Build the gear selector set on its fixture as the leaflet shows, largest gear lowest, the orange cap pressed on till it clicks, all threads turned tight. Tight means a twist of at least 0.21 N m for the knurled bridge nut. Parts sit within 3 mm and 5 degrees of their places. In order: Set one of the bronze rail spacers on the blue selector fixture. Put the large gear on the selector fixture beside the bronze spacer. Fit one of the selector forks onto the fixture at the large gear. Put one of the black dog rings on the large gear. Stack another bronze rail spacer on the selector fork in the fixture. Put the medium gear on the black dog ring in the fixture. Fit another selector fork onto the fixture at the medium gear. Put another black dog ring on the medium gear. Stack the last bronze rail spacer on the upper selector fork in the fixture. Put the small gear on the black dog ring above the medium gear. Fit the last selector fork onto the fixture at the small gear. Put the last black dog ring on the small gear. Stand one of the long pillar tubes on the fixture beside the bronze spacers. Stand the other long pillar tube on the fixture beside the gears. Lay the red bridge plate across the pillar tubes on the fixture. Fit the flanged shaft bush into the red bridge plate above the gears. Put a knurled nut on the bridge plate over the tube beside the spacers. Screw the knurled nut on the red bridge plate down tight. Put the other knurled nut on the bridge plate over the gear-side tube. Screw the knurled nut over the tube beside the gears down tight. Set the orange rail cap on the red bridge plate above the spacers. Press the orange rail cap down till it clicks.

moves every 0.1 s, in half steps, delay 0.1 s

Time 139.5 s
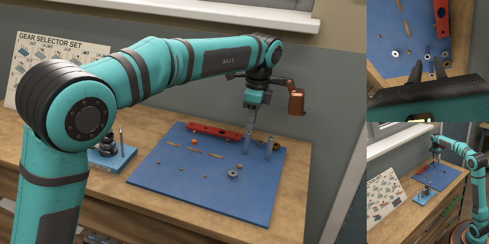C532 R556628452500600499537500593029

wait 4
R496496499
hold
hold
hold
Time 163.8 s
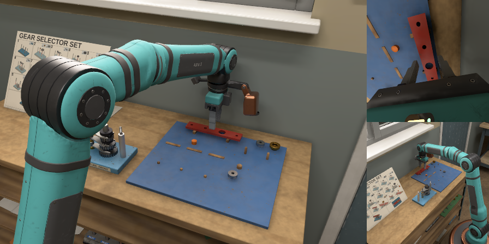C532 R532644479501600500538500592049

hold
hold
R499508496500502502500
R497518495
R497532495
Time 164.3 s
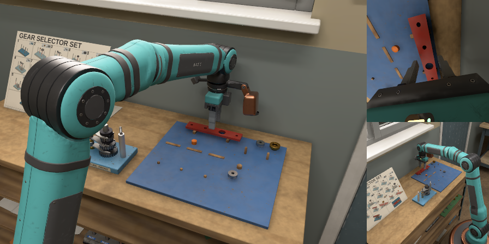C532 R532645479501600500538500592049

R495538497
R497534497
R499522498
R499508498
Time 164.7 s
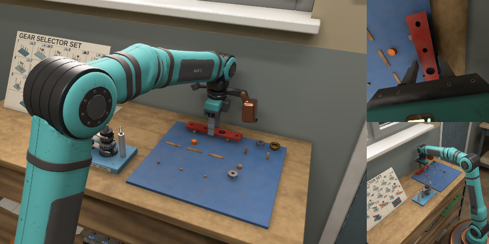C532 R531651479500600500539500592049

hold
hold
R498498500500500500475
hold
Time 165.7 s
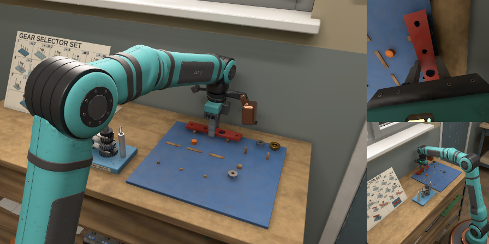C532 R532653479500600500539500592037

R478434490
R451418483
R410420471
R377438458
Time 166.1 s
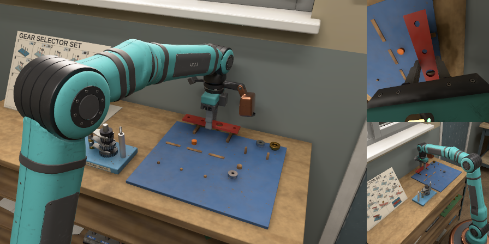C532 R527642477500600500539500592037

R356454451
R348460449
R348460449
R348460449500498502500
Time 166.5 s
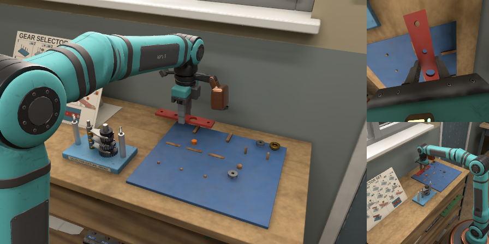C532 R502634469500600500539500592037

R348460449
R348462450
R348462450
R350462449
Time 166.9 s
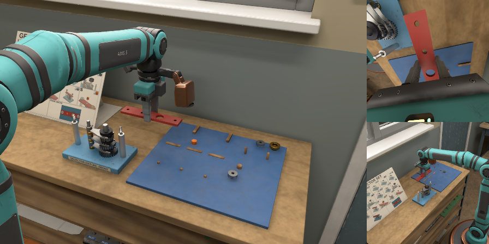C532 R476628461500600500538500592037

R354462450
R361464454
R380472461
R405482467500498502500
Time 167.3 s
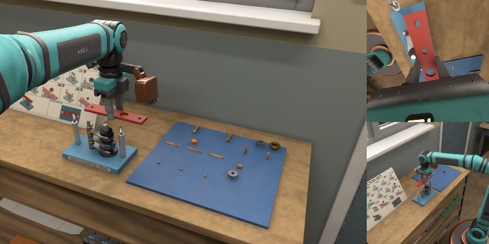C532 R451622452500600500538500592037

R439500480
R468512490
R489516495
R497508497
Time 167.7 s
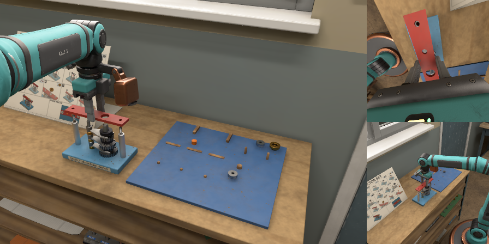C532 R441622449500600500538501593037

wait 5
R500498498
hold
hold
R500502498
R500508498
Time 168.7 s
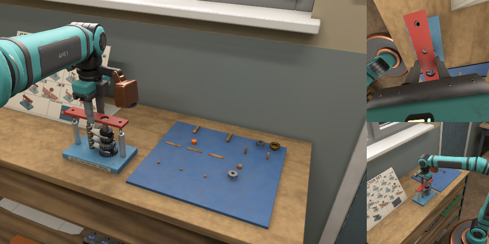C532 R440623449499600500538501593037

R500512498
R499512498
R499508498
R499506498
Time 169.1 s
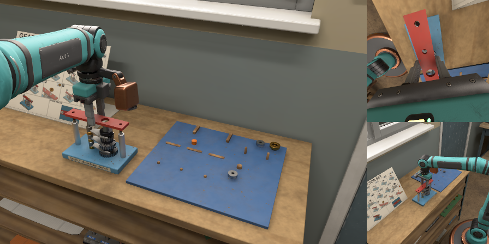C532 R441625449499600500538501593037

R500504498
hold
hold
hold
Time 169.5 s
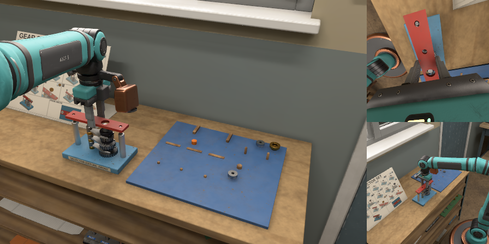C532 R440627449499600499538501593037

R500502498
R500506498
R500512498
R499512498
R500512498500500498500
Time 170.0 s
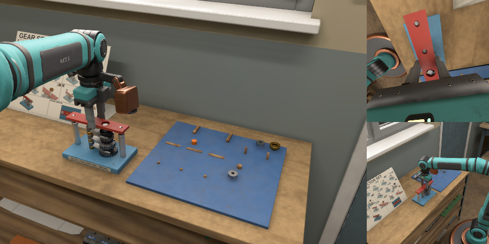C532 R440628449499600500538501593037

R500510498
R500510498
R500510498
hold
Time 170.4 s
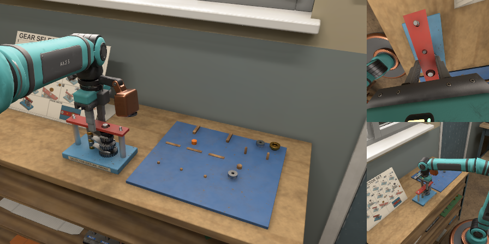C532 R440630449500600500538500593037

hold
hold
R500498498500500500510
R502496499500500500507
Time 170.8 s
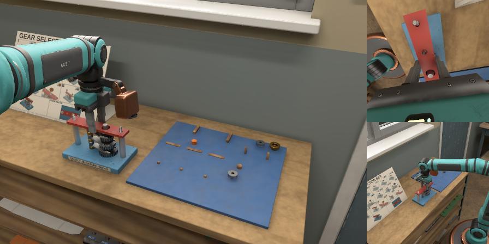C532 R440631449500600500538500593037

R502484499
R502466500
R504438499
R515422500
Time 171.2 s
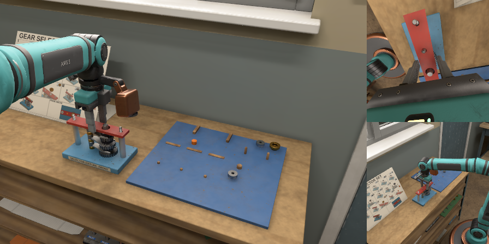C532 R441629449500600500538500593044

R545434501
R580464504
R616498507
R638516509
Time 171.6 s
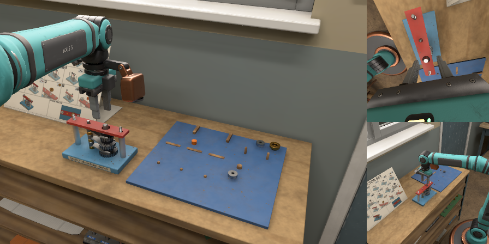C532 R447618449500600500537500593044

R651524508
R655526509
R655526509
R654526511
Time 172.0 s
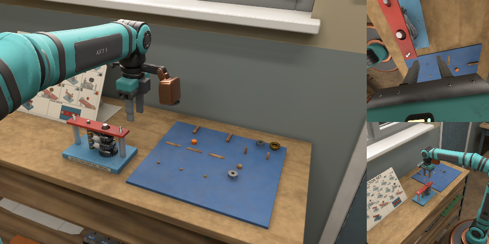C532 R472622451499600500537501593044

R655526509
R657526509
R655526509
R654526511
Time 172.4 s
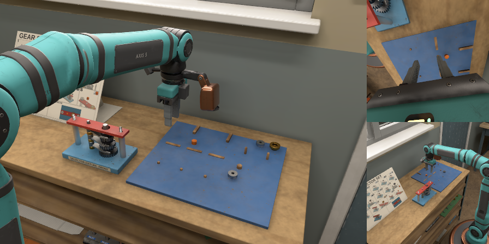C532 R499627453499600500537501593044

R654526511
R654526511
R654526511
R654526511
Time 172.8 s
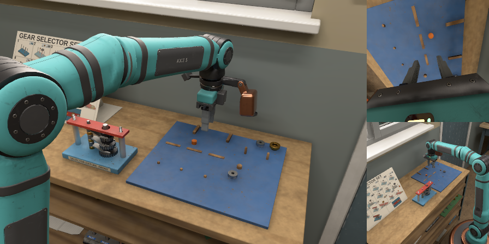C532 R527632455499600500537501593044

R654526511
R652526510
R648524509
R642524510
